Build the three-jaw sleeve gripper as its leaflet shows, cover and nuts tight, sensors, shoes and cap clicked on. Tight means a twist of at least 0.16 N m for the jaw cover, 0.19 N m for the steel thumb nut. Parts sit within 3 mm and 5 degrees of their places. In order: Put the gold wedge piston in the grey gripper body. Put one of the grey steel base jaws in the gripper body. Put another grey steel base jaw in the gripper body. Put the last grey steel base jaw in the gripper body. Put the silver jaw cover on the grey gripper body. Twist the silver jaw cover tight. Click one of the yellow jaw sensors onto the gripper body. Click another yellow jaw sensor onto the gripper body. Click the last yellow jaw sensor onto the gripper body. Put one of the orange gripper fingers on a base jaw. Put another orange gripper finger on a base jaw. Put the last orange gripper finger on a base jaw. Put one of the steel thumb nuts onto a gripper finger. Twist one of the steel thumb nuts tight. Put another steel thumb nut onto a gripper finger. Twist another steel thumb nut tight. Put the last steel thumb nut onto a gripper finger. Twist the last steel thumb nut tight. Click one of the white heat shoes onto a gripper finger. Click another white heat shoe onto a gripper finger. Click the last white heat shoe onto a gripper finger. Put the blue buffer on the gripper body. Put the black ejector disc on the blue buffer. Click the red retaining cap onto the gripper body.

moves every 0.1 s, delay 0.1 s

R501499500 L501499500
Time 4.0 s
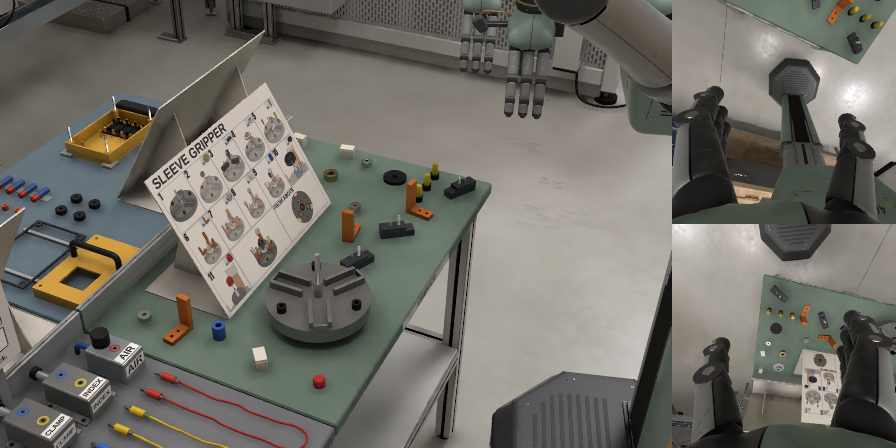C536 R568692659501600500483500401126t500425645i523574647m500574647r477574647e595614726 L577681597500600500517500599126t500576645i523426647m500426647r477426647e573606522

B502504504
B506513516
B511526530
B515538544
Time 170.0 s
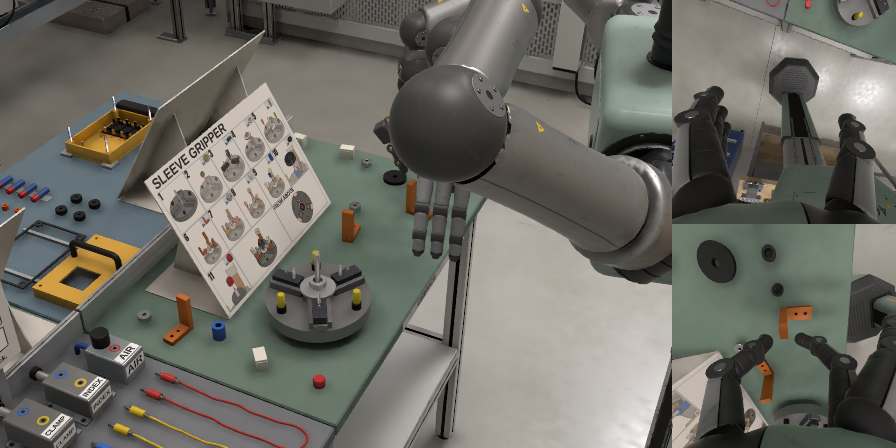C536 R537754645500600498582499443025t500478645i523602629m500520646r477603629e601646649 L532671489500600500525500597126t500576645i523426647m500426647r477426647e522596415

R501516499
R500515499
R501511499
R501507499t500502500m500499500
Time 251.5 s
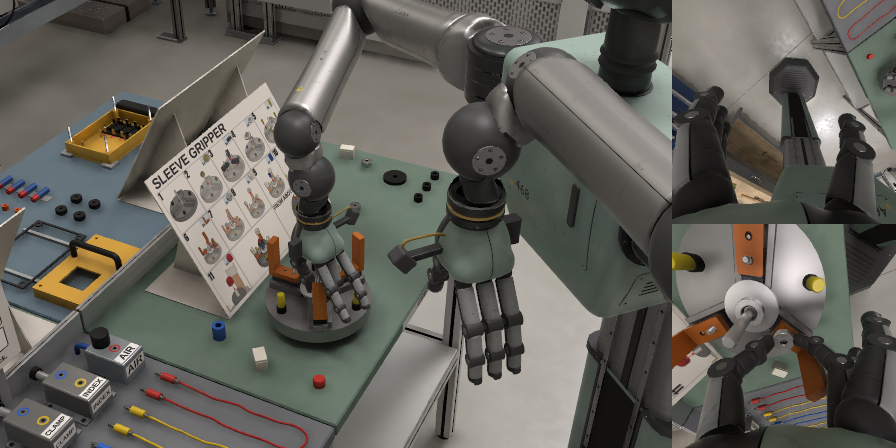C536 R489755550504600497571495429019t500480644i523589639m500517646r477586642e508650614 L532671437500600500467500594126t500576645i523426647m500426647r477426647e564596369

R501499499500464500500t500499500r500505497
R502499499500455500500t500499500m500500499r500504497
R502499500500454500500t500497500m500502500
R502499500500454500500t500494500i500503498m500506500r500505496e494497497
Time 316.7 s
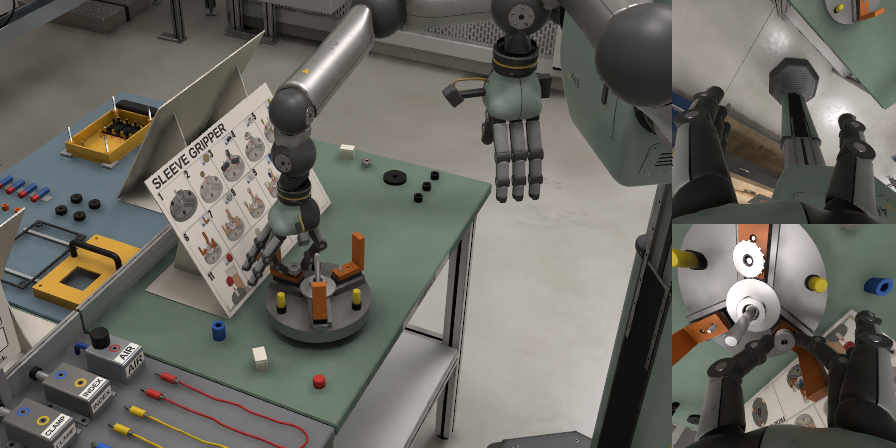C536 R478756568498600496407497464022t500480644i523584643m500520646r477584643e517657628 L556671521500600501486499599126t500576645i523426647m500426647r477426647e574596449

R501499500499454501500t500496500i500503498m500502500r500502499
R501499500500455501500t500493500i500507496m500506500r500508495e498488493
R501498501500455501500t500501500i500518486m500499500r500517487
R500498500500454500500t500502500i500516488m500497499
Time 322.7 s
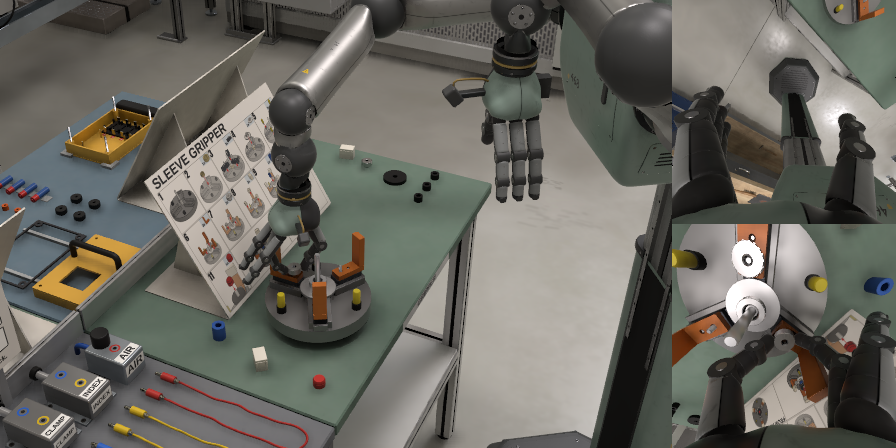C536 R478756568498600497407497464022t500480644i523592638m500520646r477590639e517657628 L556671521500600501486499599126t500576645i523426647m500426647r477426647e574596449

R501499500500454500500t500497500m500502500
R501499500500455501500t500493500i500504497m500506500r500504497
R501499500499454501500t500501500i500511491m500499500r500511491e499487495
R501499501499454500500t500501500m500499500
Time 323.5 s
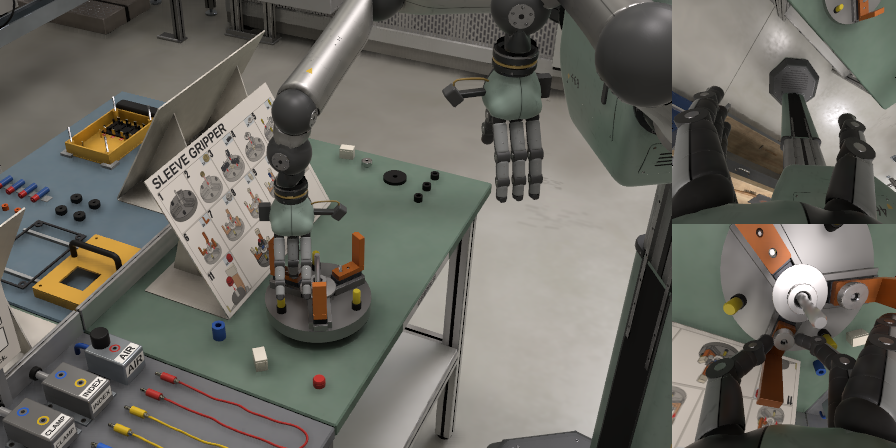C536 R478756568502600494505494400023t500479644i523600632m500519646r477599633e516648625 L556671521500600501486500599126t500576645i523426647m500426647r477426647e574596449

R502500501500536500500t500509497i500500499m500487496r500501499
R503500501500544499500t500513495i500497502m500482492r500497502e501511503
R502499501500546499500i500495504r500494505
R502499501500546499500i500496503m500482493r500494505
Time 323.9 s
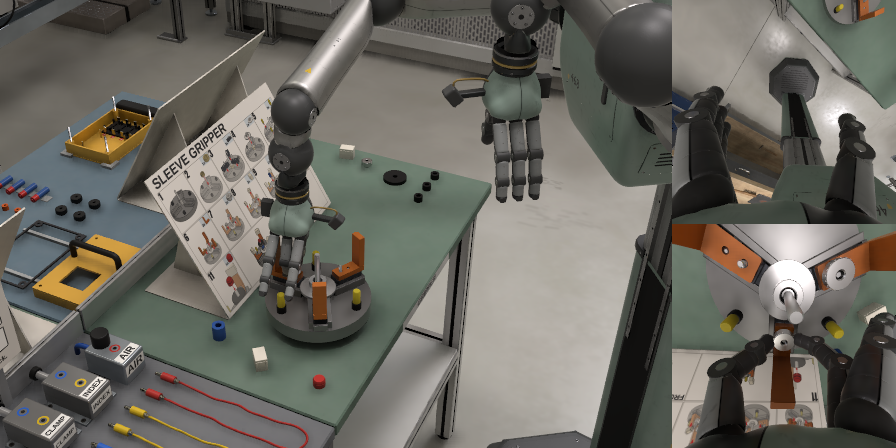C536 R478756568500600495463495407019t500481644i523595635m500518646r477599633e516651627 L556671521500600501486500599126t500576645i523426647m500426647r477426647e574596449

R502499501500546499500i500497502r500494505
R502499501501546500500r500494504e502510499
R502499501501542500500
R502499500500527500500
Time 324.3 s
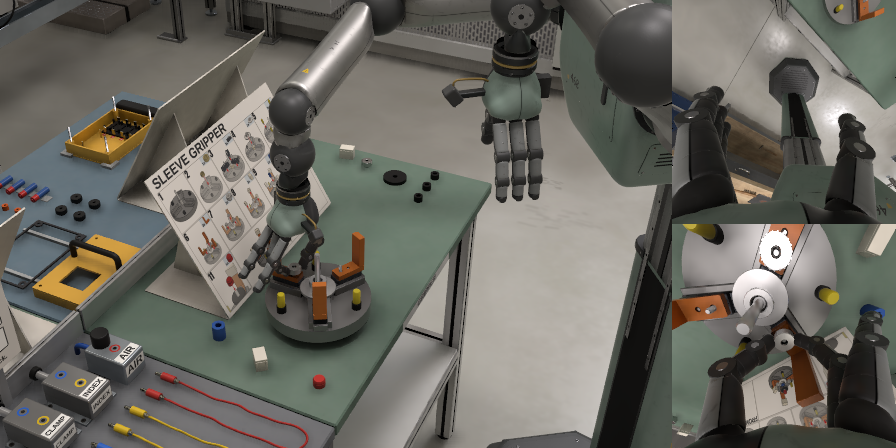C536 R478756568499600496412497452019t500481644i523588641m500518646r477592638e517657628 L556671521500600501486499599126t500576645i523426647m500426647r477426647e574596449

Ri500502499r500495503
hold
R502499501500500500500r500495503
Rt500508497m500486495r500498501
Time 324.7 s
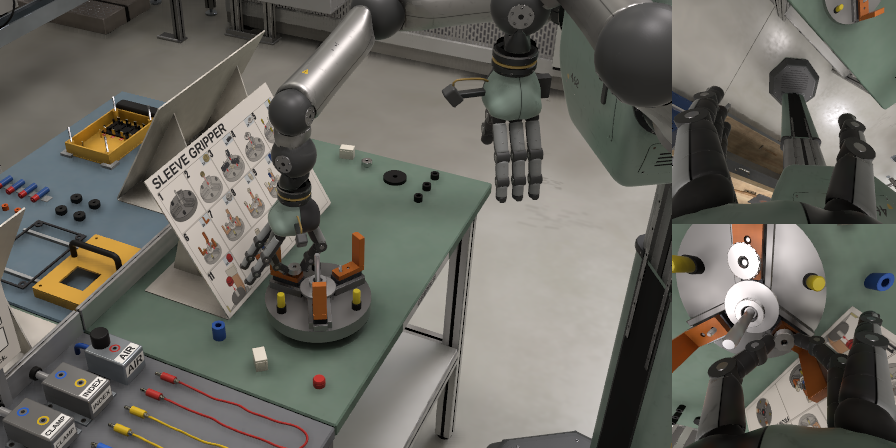C536 R478756568498600497403497474019t500481644i523588641m500518646r477587641e517658628 L556671521500600501486499599126t500576645i523426647m500426647r477426647e574596449

R502499501500501500500t500503499i500499500m500495499r500501499
R501499501500498500500t500499500i500499501m500501500r500503498
R501499501500482500500
R501499501500464500500t500499500i500499501
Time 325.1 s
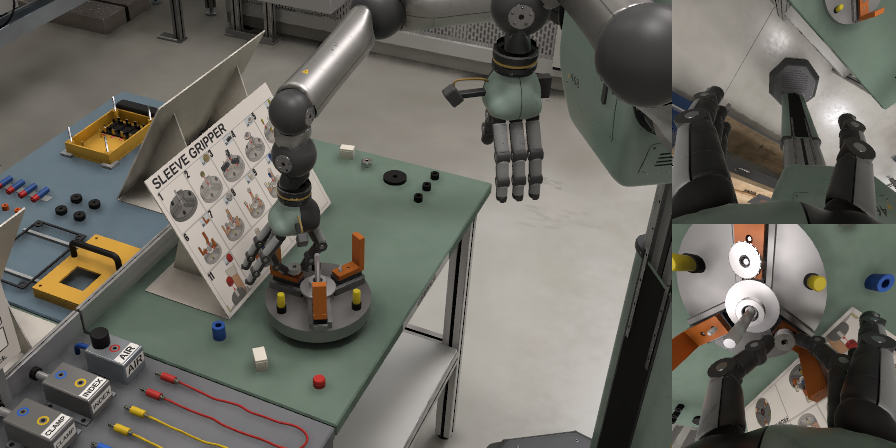C536 R478756568498600497405497470021t500480644i523588641m500519646r477586641e517658628 L556671521500600501486499599126t500576645i523426647m500426647r477426647e574596449

R501499500500456500500t500499500i500499500m500500499e499489496
R501499500499455501500t500497500m500502500
R501498500499455501500t500493500i500505497m500505500r500505497
R500498501500454501500t500500501i500518486m500500501r500515488e499487493
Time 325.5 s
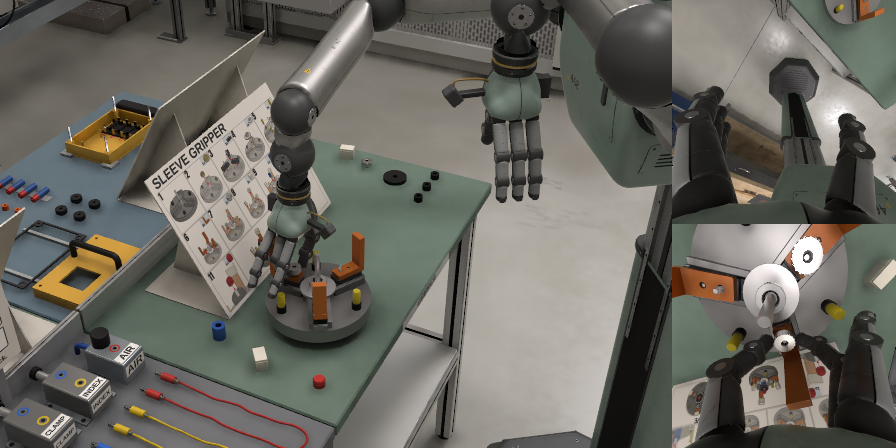C536 R479756568500600495443496418025t500478644i523584643m500521646r477587640e516654628 L556671521500600501486500599126t500576645i523426647m500426647r477426647e574596449

R500499501500454501500t500503501m500496501
R500499501500458500500m500496500r500510492
R501499501500473500500t500502499m500496499
R501499500500493500500t500506497i500504497m500490496r500499501
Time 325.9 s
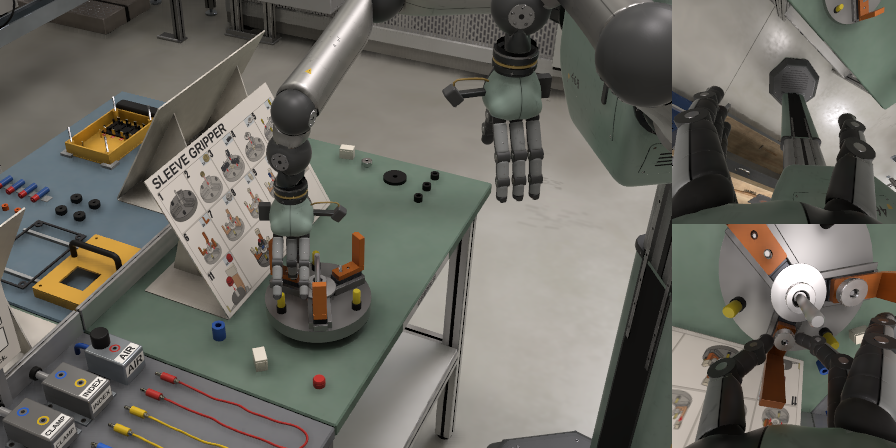C536 R478756568502600495498495400024t500479645i523597634m500520647r477601630e516649625 L556671521500600501486500599126t500576645i523426647m500426647r477426647e574596449

R502499501500517500500t500512496i500499501m500482494r500494505
R502499501500536500500t500513496i500495504m500481493r500494505
R502499501500545500500i500493506r500494505e501511504
R502499501500547499500i500493505r500494505
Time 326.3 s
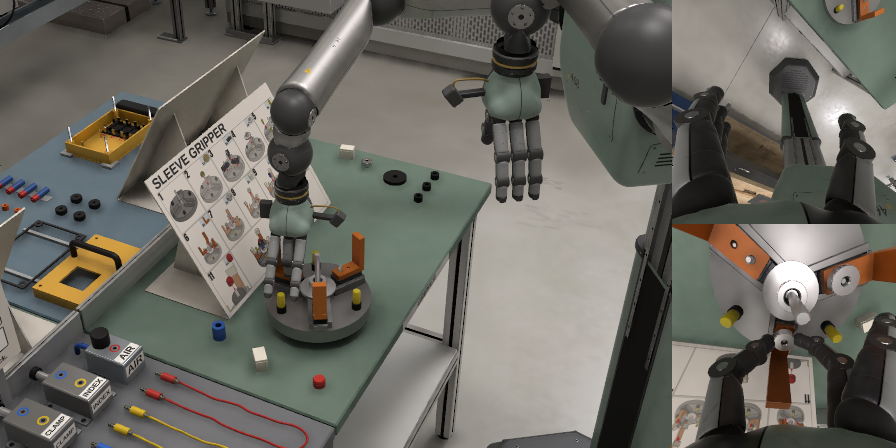C536 R478756568501600495472495404019t500481644i523596635m500518646r477597633e516651626 L556671521500600501486499599126t500576645i523426647m500426647r477426647e574596449

R502499501500546499500t500510496i500495504m500483493r500493505
R500499502501547500500t500509497m500485495r500493504e502510500
R500500502501546500500t500507497m500487495r500493504
R501500502500543500500t500506498i500499500m500488496r500493504
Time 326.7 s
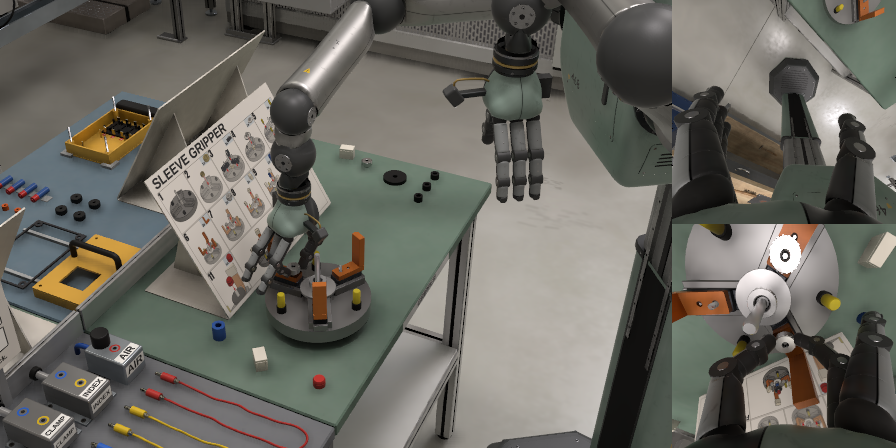C536 R478756568499600496417497445019t500482644i523589640m500518646r477589639e516655628 L556671521500600501486499599126t500576645i523426647m500426647r477426647e574596449

R501500503500527500500t500505499m500490497r500493504
Rt500505499i500498501m500490497r500493504
Rt500504499i500495503r500494503
Ri500494503m500491497
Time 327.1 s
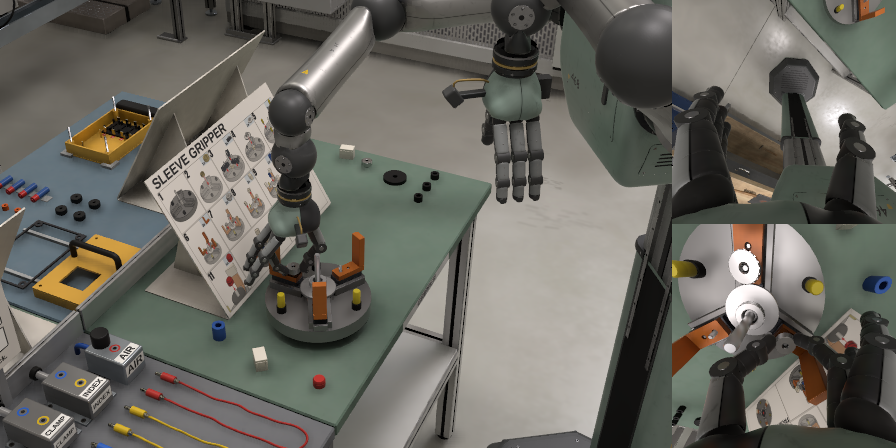C536 R478756567498600497403497474018t500482645i523588640m500518646r477581644e517658628 L556671521500600501486499599126t500576645i523426647m500426647r477426647e574596449

Rt500502499i500497501m500494498r500499501
R501500504500501500500t500501500i500502499m500498500r500501499
R501500504500499500500t500499500i500505498m500501500r500502499
R501500504501483500500i500504498
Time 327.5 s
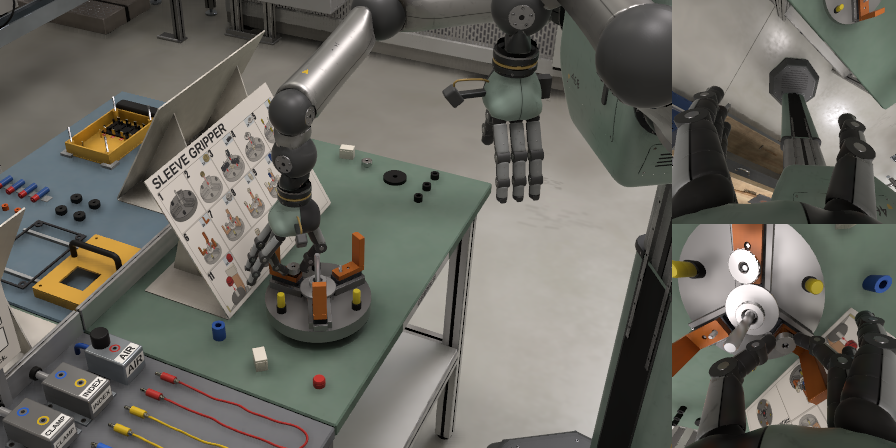C536 R478756568498600496403497475020t500482645i523585642m500519647r477579644e517658628 L556671521500600501486499599126t500576645i523426647m500426647r477426647e574596449

R501500503500466500500t500499500e498490496
R501499501500458500500t500499500i500502498m500499499
R501498500500458501500t500497500i500502499m500501500
R502499500499458501500t500493500i500506496m500506500r500507496
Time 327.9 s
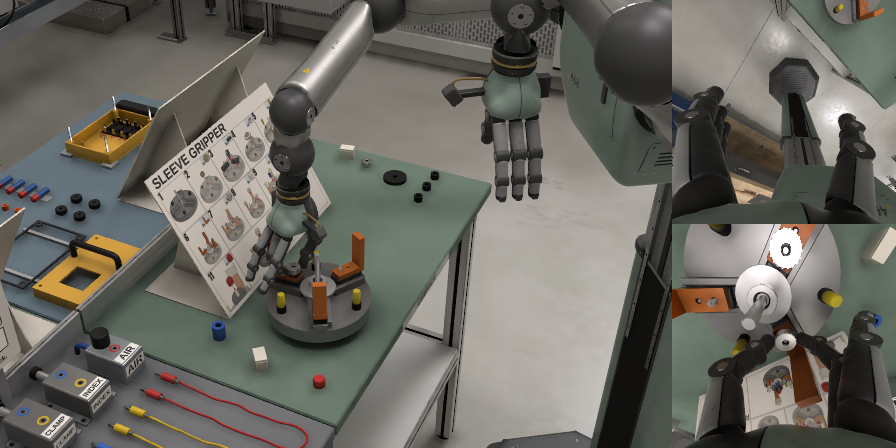C536 R478756569499600496427497432023t500480645i523585643m500521647r477581644e516655627 L556671522500600500486500599126t500576645i523426647m500426647r477426647e574596449

R501499501499458501500t500493500i500510493m500507500r500513492
R500499501500458501500m500504500r500514492e499489493
R501498500500461500500t500497500i500514489r500512491
R501498500500475500500r500510493
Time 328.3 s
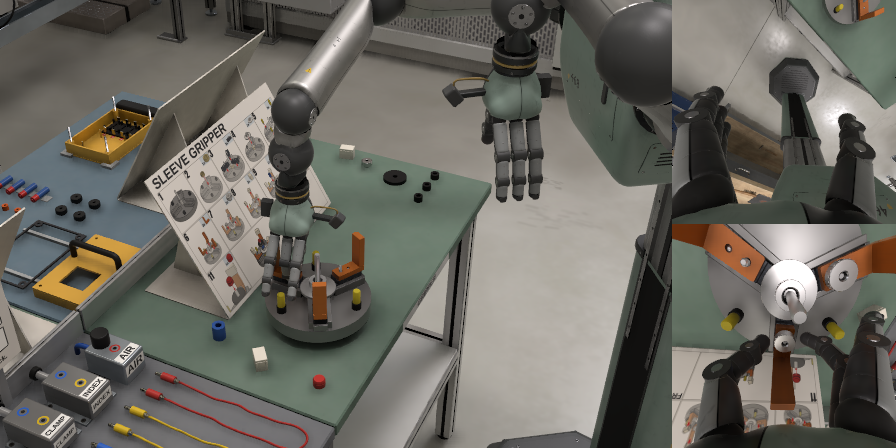C536 R478756568501600494481495402035t500474645i523591639m500527647r477594636e516651627 L556671522500600500486500599126t500576645i523426647m500426647r477426647e574596449

Rt500499500
R501500501500499500500i500507494r500505496
Ri500504496
Ri500504496
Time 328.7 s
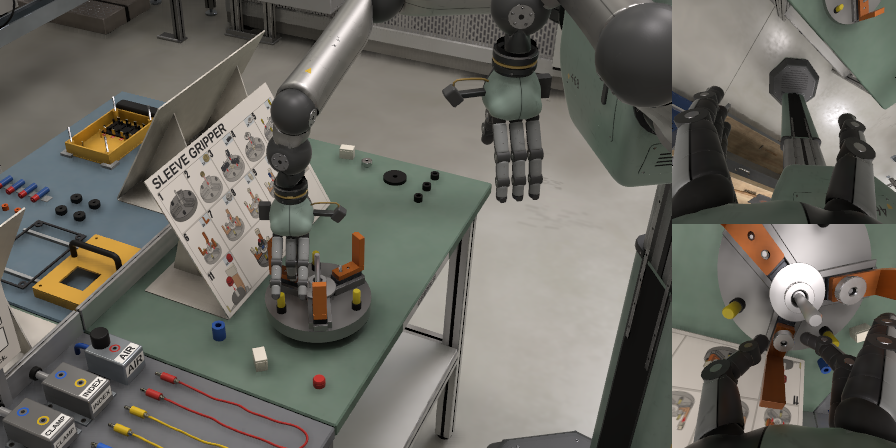C536 R478756568502600494496495400036t500473645i523599632m500527647r477602630e516649626 L556671521500600501486499599126t500576645i523426647m500426647r477426647e574596449

Ri500503497
Ri500502498
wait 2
R501498500502501500500t500504500i500505496m500496500
R501498500504503500500t500507500m500493500
Rt500510500m500490500
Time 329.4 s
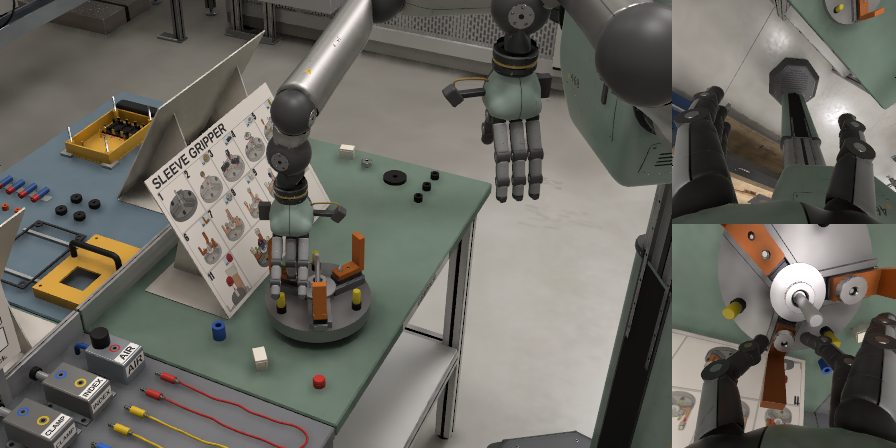C536 R478756568502600496495496400035t500473645i523598633m500526647r477602629e516649625 L556671522500600500486500599126t500576645i523426647m500426647r477426647e574596449

R501499500t500505500m500495500
R501499500500505500500t500505500m500494500
R501499501500511500500t500507497i500500499m500488495r500499501
R501500501500513500500t500518492i500497502m500474487r500495504
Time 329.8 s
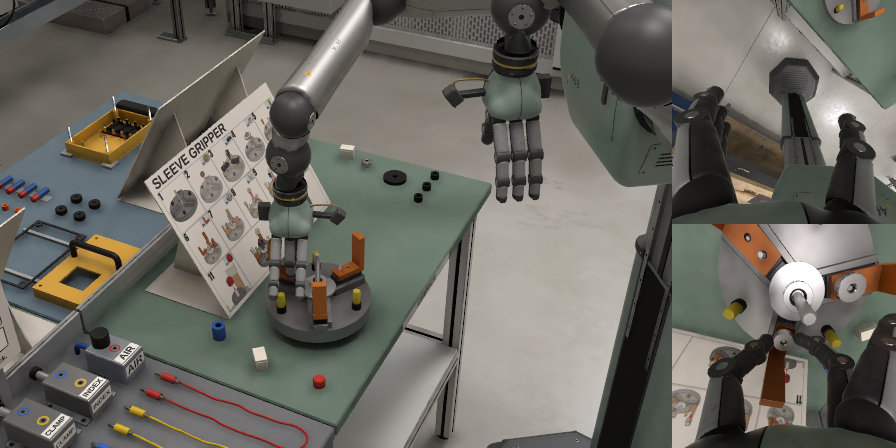C536 R478756568502600498490498401022t500479645i523601630m500519647r477602629e516649623 L556671521500600501486499599126t500576645i523426647m500426647r477426647e574596449

R501500501500513500500t500525488i500494505m500465480r500494505
R501499501500514500500t500522489i500494505m500467482r500494505
R501499501500515500500t500524489i500495503m500465481r500494505
R501498501500510500500i500496502m500465480r500494505
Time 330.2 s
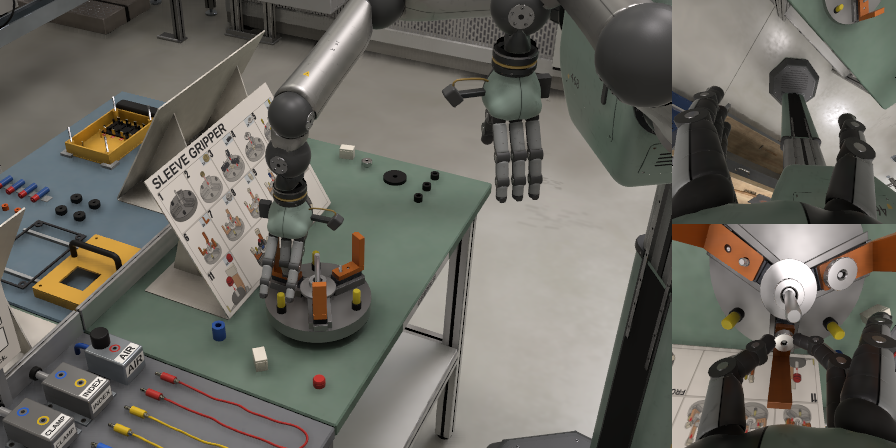C536 R478756568502600498470499405017t500482644i523594637m500517646r477597634e516651623 L556671521500600501486499599126t500576645i523426647m500426647r477426647e574596449

Rt500524488i500497502m500464479r500493505
Ri500493504
hold
Ri500495503r500497502
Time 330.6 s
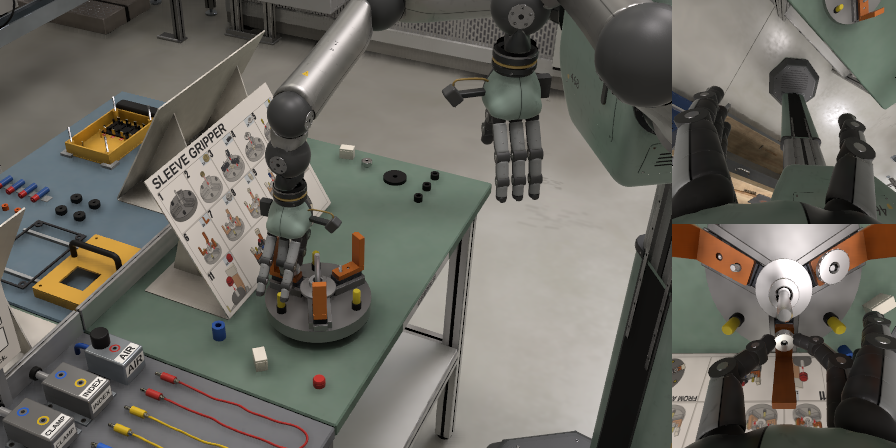C536 R478756568502600498462499407017t500482644i523589640m500517646r477590640e516652624 L556671521500600501486499599126t500576645i523426647m500426647r477426647e574596449

Ri500496502r500496502
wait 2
Ri500497501r500497502
Rr500496502
Ri500497501
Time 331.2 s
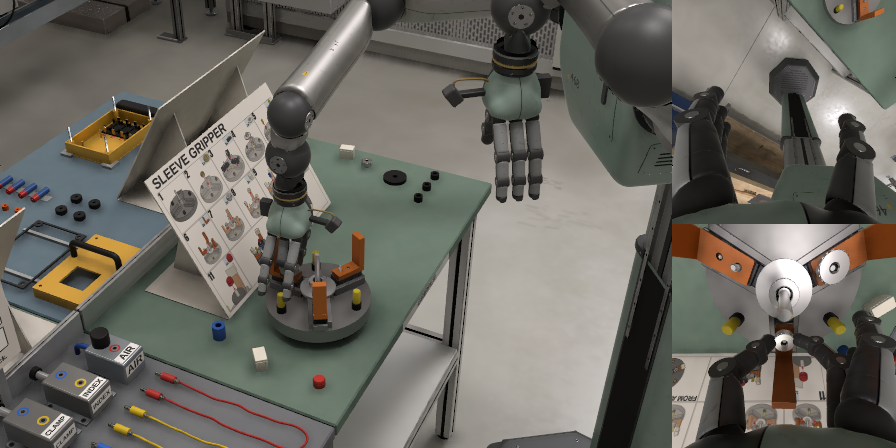C536 R478756568502600498463499407017t500482644i523581644m500517646r477584642e516652624 L556671521500600501486499599126t500576645i523426647m500426647r477426647e574596449

hold
R501498501500504500500
R501498501500511500500r500498500
R501498501500512500500
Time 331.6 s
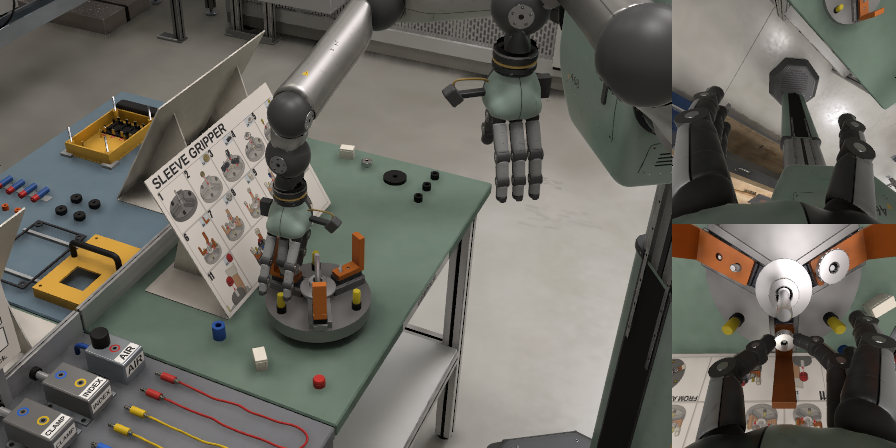C536 R478756568502600498461499408017t500482644i523578645m500517646r477581644e516652624 L556671521500600501486499599126t500576645i523426647m500426647r477426647e574596449

Rr500498501
hold
hold
R502498501500502500500t500513495m500480492
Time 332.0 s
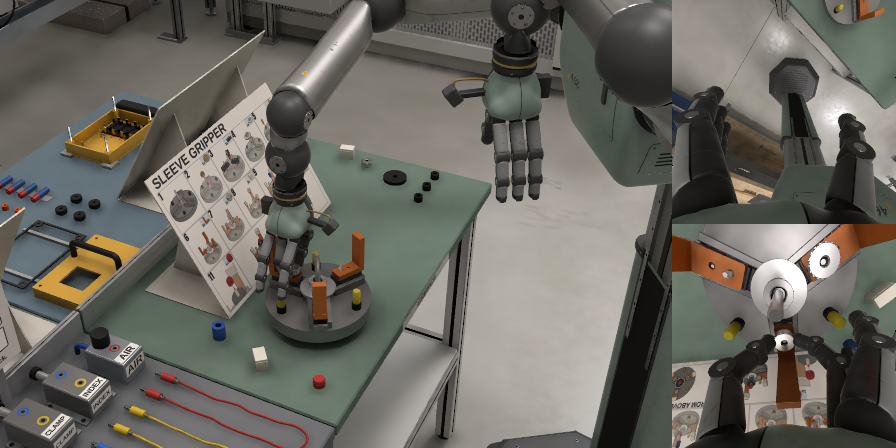C536 R478756568502600498452499412017t500482644i523578645m500517646r477578645e516653624 L556671521500600501486499599126t500576645i523426647m500426647r477426647e574596449

Rt500499500m500499500r500500499e499497496
R501497501m500501500
Rt500499500
R501498501m500500499r500501500
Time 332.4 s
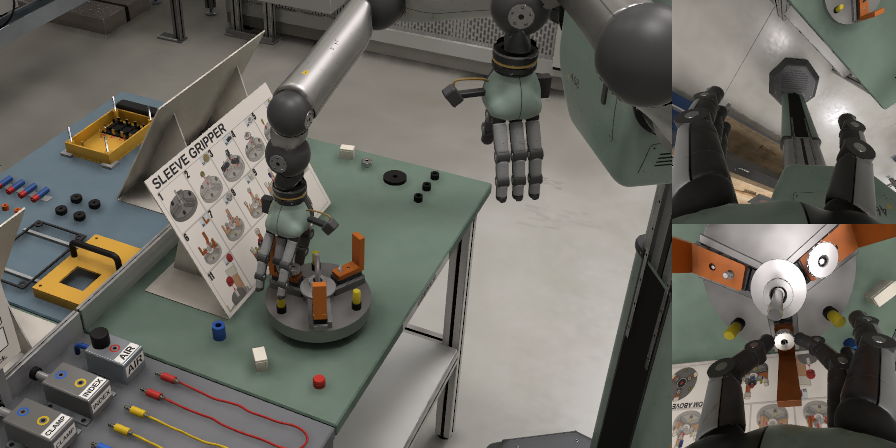C536 R478755568502600498451499413022t500480644i523578645m500519647r477578645e516652624 L556671521500600501486499599126t500576645i523426647m500426647r477426647e574596449

R502498501t500499499
Rt500495500i500502499m500504500r500502500
Rt500493500i500512494m500506500r500512494
Ri500514492m500506500r500514492
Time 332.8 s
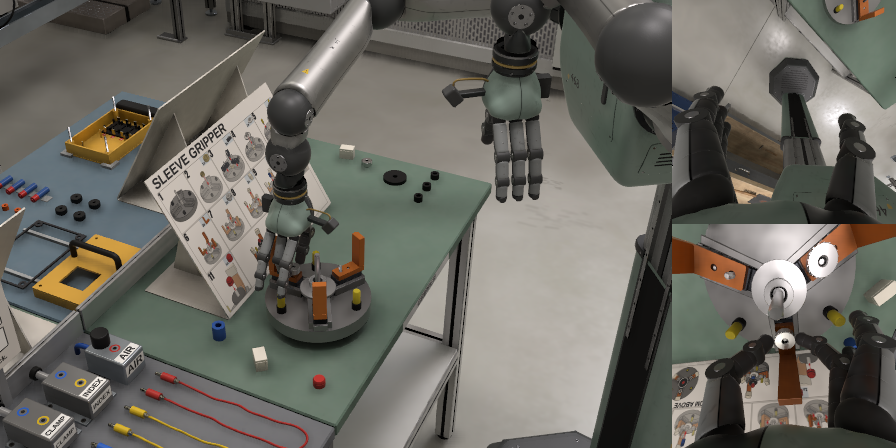C536 R478755568502600498451499413026t500478644i523579644m500522646r477580644e516652624 L556671521500600501486499599126t500576645i523426647m500426647r477426647e574596449

R501499500i500514492m500503500r500517489
R501497500i500513491r500512491
R501487501i500511492r500509493
R502475504500499500500i500507494
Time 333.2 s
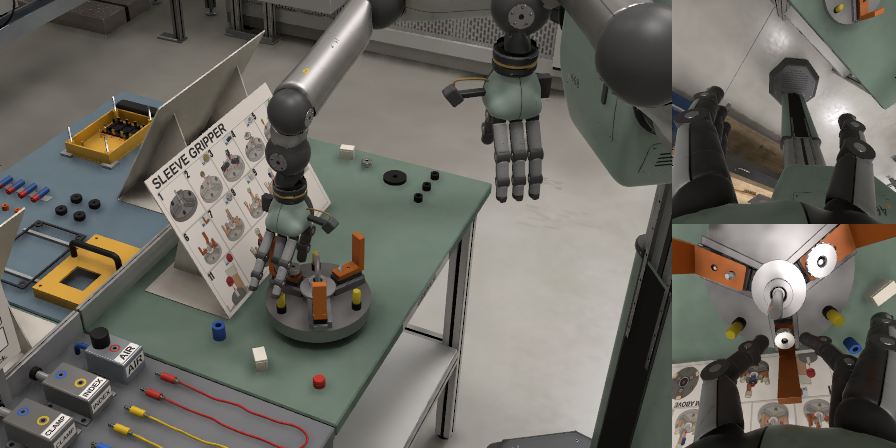C536 R478754568502600498451499413035t500473644i523597634m500526646r477598633e516652624 L556671521500600501486499599126t500576645i523426647m500426647r477426647e574596449

R505466513500498500500r500503497
R508461524500498500500t500499500m500501500e503468526
R511463534500497500500i500503497r500501499e506467531
R512468540500496500500r500504496e510468536
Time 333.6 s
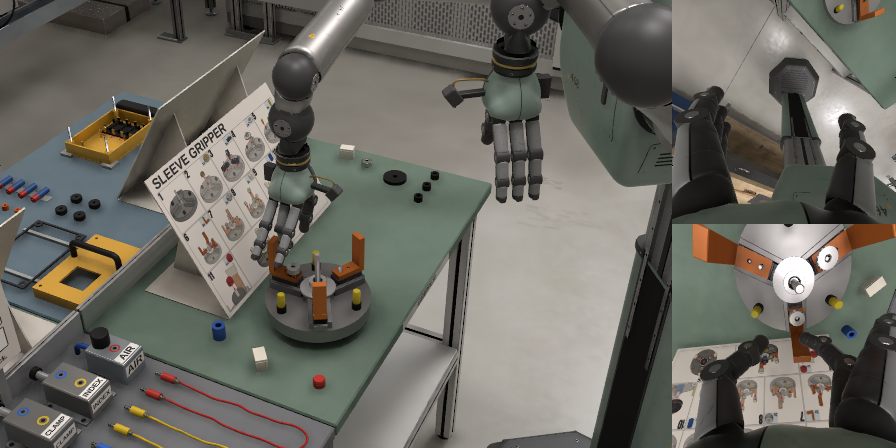C536 R480739575501600498453499412036t500472644i523600632m500526646r477599632e517642632 L556671521500600501486499599126t500576645i523426647m500426647r477426647e574596449

R514483548500495499500r500504496e513477539
R516496554500495499500r500504496e516488544
R518507556501495499500
R517513554500495500500
